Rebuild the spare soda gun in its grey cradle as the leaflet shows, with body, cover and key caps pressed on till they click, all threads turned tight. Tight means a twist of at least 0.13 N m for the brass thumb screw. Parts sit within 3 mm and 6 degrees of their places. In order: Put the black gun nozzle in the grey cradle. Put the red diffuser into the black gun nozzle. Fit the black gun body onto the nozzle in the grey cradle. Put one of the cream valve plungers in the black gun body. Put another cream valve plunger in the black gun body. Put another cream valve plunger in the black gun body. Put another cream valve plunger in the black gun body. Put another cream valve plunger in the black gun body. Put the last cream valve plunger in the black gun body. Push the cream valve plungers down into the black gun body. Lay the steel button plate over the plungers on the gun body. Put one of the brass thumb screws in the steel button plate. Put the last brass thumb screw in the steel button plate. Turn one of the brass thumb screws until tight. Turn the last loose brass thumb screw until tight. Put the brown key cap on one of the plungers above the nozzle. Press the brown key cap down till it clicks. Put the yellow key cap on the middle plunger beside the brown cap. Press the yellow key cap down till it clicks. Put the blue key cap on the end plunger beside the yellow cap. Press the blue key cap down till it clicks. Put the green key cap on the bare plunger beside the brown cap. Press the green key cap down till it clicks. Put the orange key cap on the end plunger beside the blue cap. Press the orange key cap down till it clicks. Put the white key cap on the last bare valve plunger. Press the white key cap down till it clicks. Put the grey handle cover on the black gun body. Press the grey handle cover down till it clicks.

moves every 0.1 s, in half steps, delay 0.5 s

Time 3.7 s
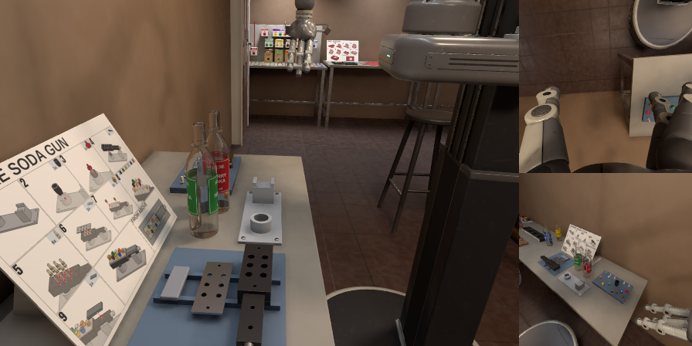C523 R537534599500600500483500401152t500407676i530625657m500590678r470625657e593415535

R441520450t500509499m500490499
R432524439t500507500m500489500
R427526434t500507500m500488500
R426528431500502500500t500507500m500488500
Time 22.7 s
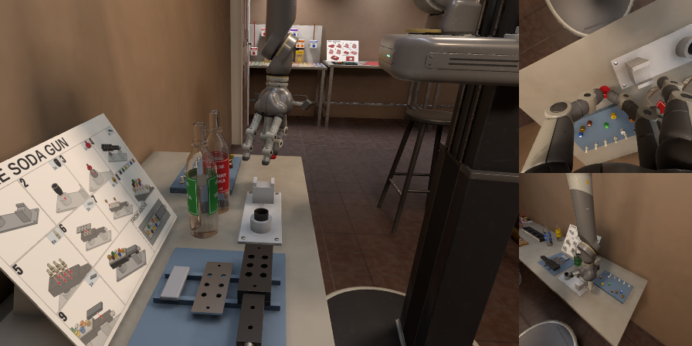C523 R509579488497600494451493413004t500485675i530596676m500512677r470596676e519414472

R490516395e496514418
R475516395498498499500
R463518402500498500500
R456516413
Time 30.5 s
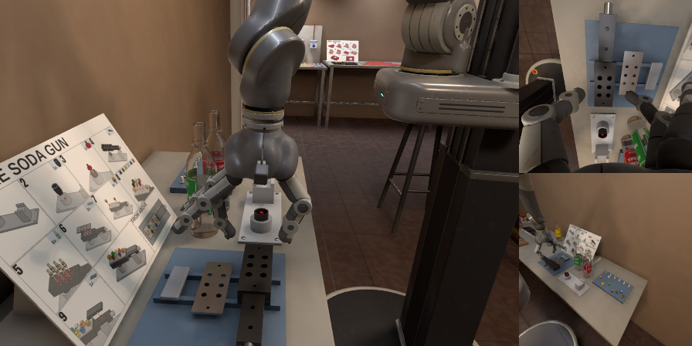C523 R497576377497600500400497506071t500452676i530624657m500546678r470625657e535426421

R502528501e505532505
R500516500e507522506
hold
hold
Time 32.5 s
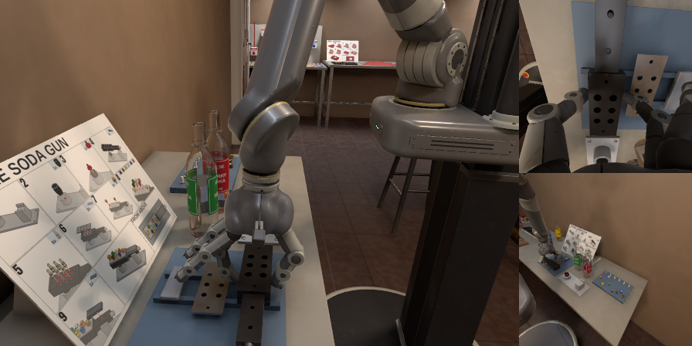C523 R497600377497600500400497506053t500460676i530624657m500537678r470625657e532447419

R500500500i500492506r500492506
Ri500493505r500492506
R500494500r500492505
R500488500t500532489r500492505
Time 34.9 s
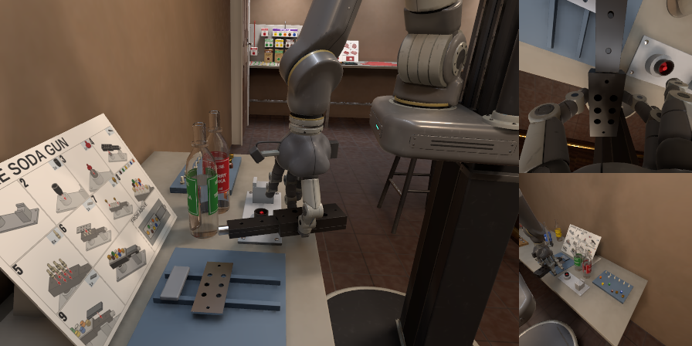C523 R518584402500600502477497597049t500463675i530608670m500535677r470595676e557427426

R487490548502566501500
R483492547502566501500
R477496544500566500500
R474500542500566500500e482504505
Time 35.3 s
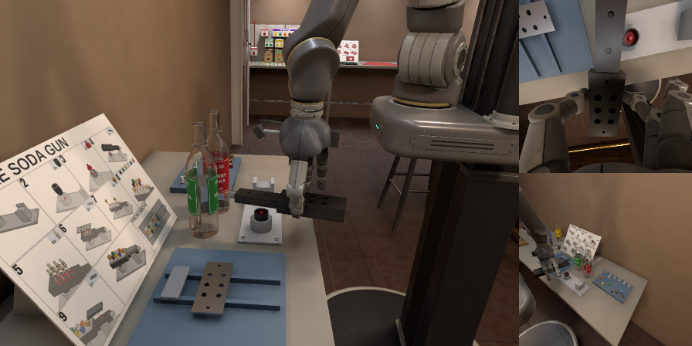C523 R520579414501600501536498593049t500463675i530608670m500535677r470595676e563424431

R471504544502566499500e477508500
R469508545502564501500
R464516548502558501500
R457520548500550500500
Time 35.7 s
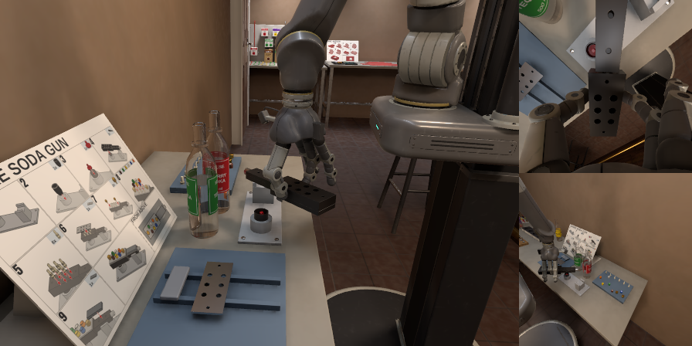C523 R516577424502600501578498563049t500463675i530608670m500535677r470595676e564422433

R460524541500532500500e455526483
R468524533499514502500e461524485
R482518520e472516494
R491510510e485510500
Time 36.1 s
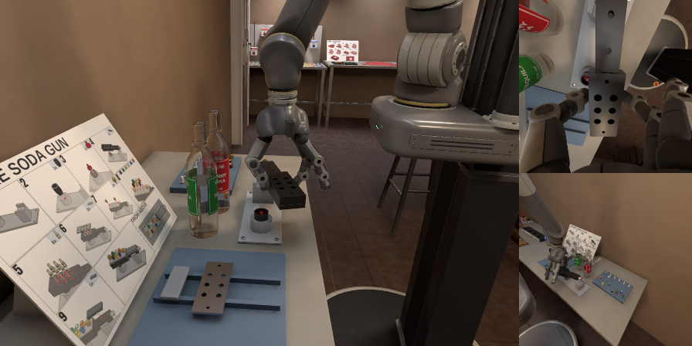C523 R510579434503600500599497517049t500463675i530608670m500535677r470595676e559424433

R497504503502500501500e496504501
Re500502500
hold
hold
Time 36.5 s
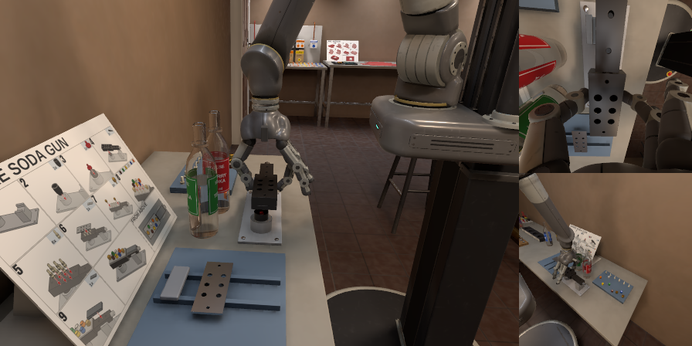C523 R502584443503600499600497495049t500463675i530608670m500535677r470595676e549430431

hold
hold
hold
R500500500
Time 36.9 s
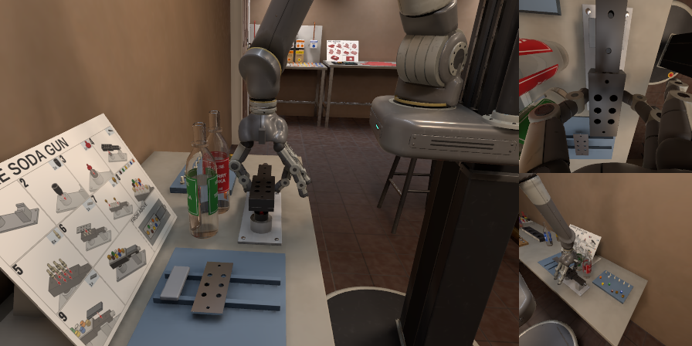C523 R501585443503600500600497495049t500463675i530608670m500535677r470595676e547431431

R498504499502500501500
R498508499
R500508500
R500508500
R500506500
R500506500
R500508500
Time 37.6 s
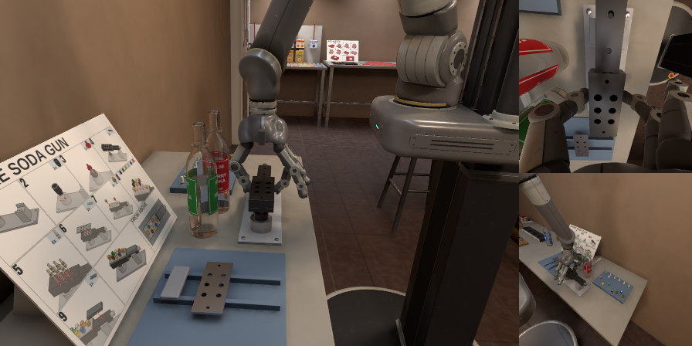C523 R501586443502600500600498495049t500463675i530608670m500535677r470595676e546431430

R500506500
R500504500
R500504500
hold
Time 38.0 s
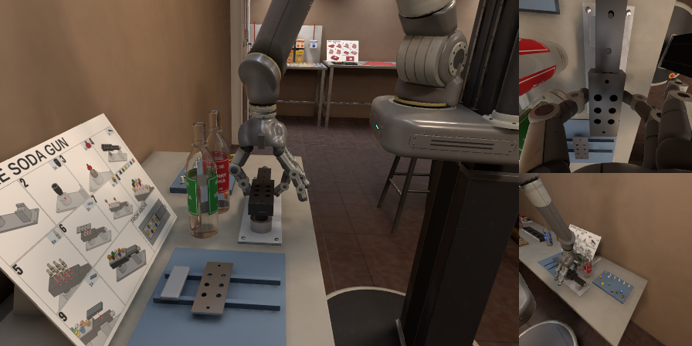C523 R501588443502600500600498495049t500463675i530608670m500535677r470595676e545432429

hold
hold
R500504500
R500510500
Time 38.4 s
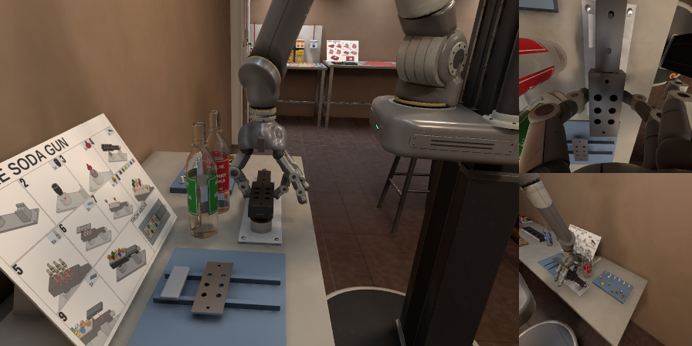C523 R501590443502600500600498495049t500463675i530608670m500535677r470595676e543433429

R500512500
R500516500
R500520500
R502524499
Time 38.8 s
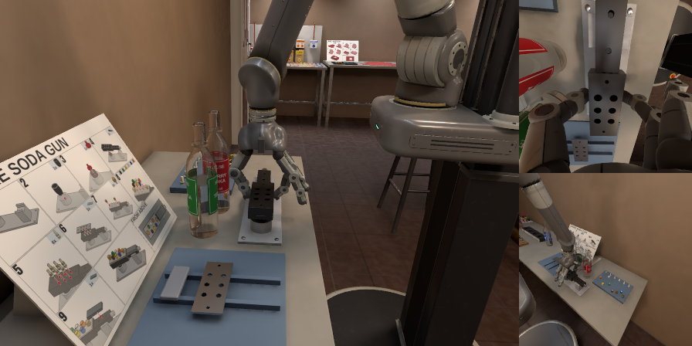C523 R500590443502600500600498495049t500463675i530608670m500535677r470595676e543434429

R502528499
R502530499
hold
hold
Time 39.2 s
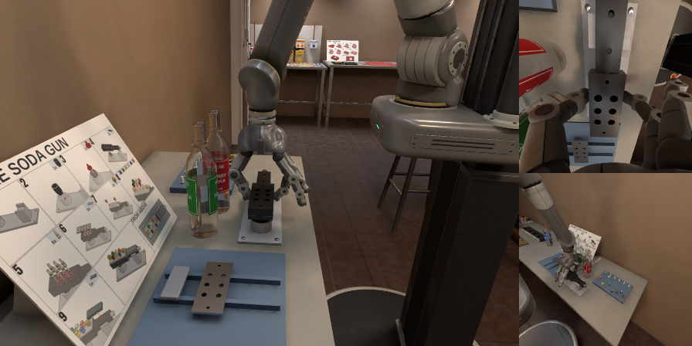C523 R500591443502600500600498495048t500463675i530608670m500535677r470595676e542434429

hold
R502514499
R502506499
R502500499
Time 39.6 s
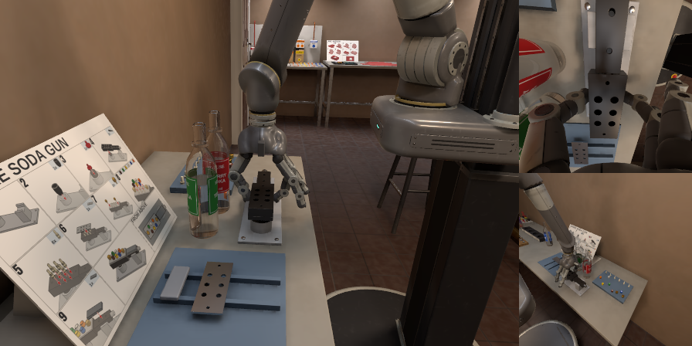C523 R500592443502600500600498495048t500464675i530608670m500536677r470595676e541435429

R502492499
hold
hold
hold
Rt500524493m500462487
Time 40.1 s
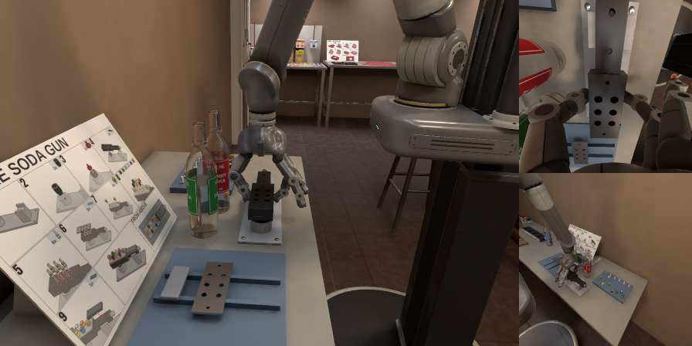C523 R500592443502600500600498495048t500464675i530608670m500536677r470595676e541435429

R500496500t500508498m500486497
R500492500t500499500m500501500
R500488500t500498500m500501500
R499480502t500497500m500502500
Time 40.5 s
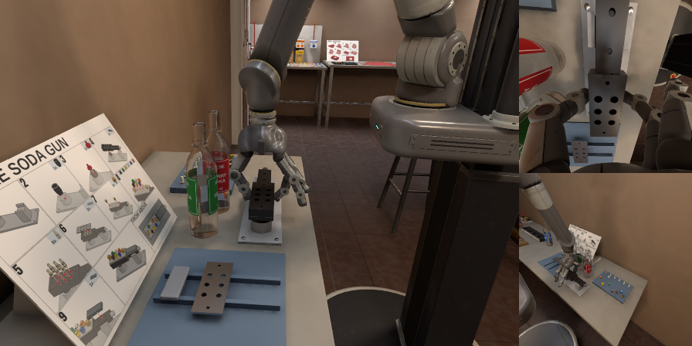C523 R501591443502600500600498495049t500464675i530608670m500536677r470595676e542434429

R499474502t500496500m500503500
R502472499t500495500i500508494m500504500r500514492
R502472501i500512491r500520489
R500482500t500497501i500512490r500520488
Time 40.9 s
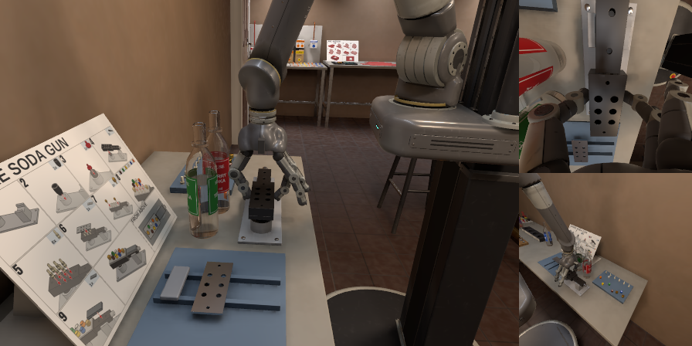C523 R501590443502600500600498495053t500462675i530608670m500538678r470595676e543434429

R499496502501500498500i500509493r500516489
Ri500505496r500510492
Rr500507494
R502498501t500504500i500505496m500496500
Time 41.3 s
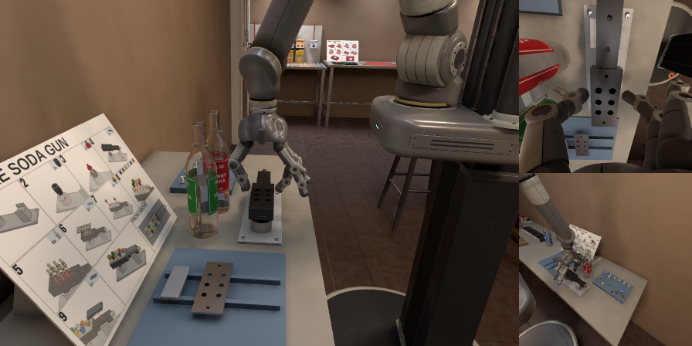C523 R501585443502600500600498495060t500458675i530612668m500541678r470602673e547431429

R507490506t500512500m500488500r500502498
R513480514t500512500
R522466531500496500500t500512500m500488500
R527456551500492500500t500513500m500488500
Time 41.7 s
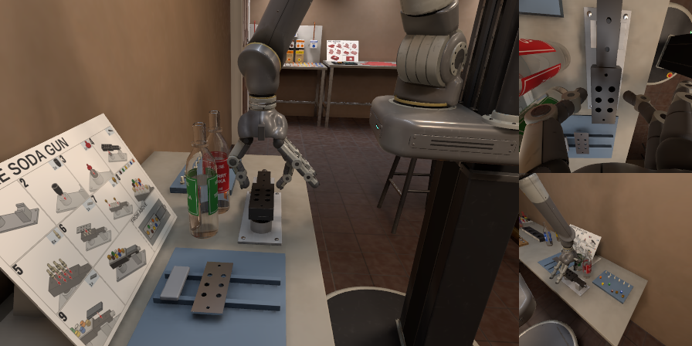C523 R501583443503600500600497495063t500455676i530621660m500542678r470622660e549430429

R519456572500488500500t500504499i500501499m500494499r500499501
R504464588501484498500t500514496i500499501m500480493r500495505
R484480595501480496500t500503499i500502498m500497499r500501500
R465494594501476496500t500513496i500500499m500483494r500497502
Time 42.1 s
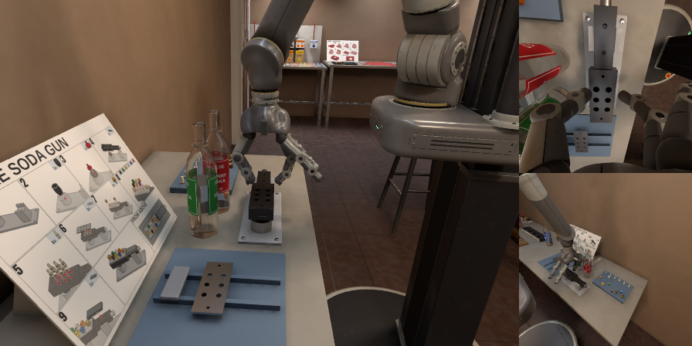C523 R503580446503600500600497496043t500465676i530623659m500532678r470624657e551428431

R451504588501476498500t500499502i500503497m500507504r500502498
R441512583501476498500t500505499i500502499m500493499r500500499
R439518578501476498500t500495502i500505496m500510504r500505496
R435522575502476501500
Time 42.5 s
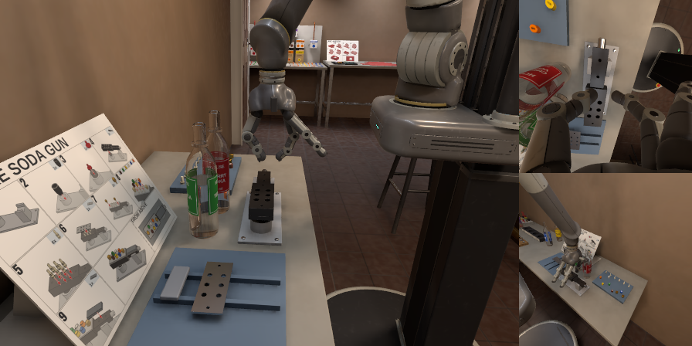C523 R505571462503600500600497507016t500476674i530622660m500516675r470622659e559422441

R432524572502476501500t500496502
R431526570500476500500i500501499r500504496
R429526569500476500500
R429526567502476501500r500503497
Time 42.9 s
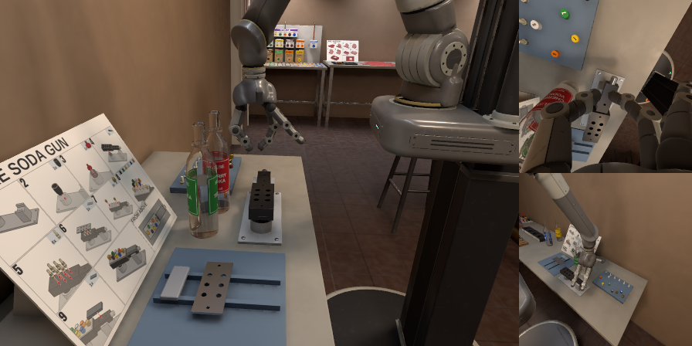C523 R494572482505600501596495526009t500481674i530622660m500513676r470619662e547427447

R430528566502476501500r500505496
R428530565502478501500
R427530567502478501500r500502498
R430528566502480501500e461560551
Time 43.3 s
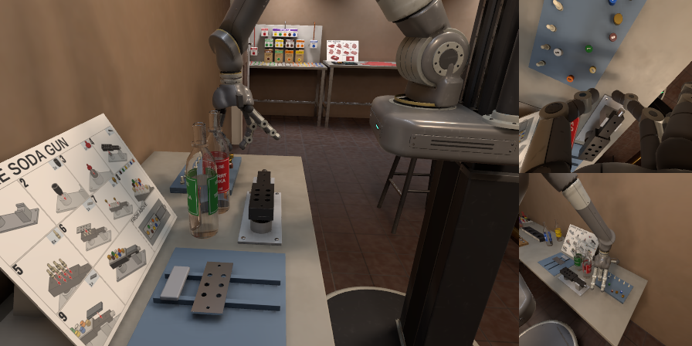C523 R479578498506600502590494544021t500476676i530624657m500521678r470622659e531437454

R433526562501486502500
R438526558501492502500
R450524546499496502500
R464518533
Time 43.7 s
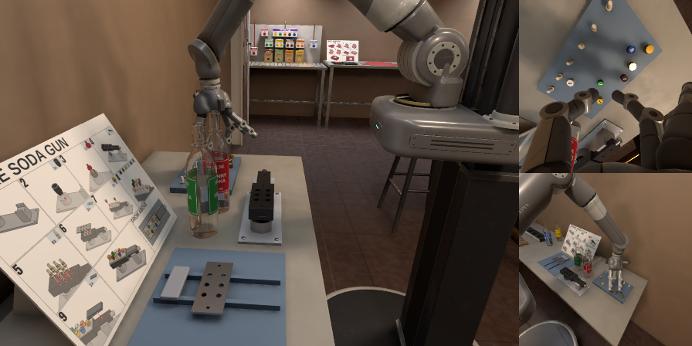C523 R463585513507600504580492559022t500476676i530624657m500521678r470625657e519450463

R480512521501500502500
R489508509
R495504503
hold
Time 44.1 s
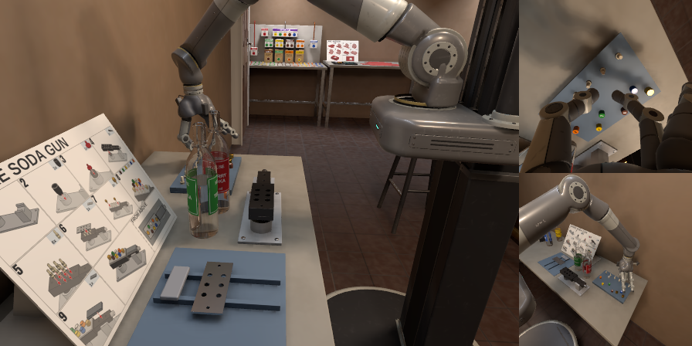C523 R450590525507600505574491567022t500476676i530625657m500521678r470625657e510464474

hold
hold
hold
hold
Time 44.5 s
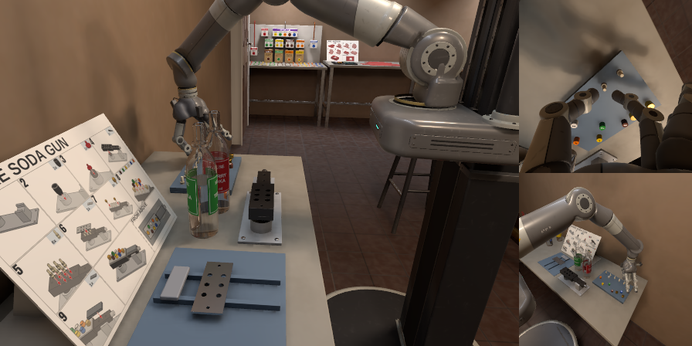C523 R444593531506600505574492567022t500476676i530625657m500521678r470625657e507471478

hold
R500510500t500505500m500496500
R499520502
R499524502t500505500m500495500
R499520502t500505500m500495500
R500512500t500505500m500495500
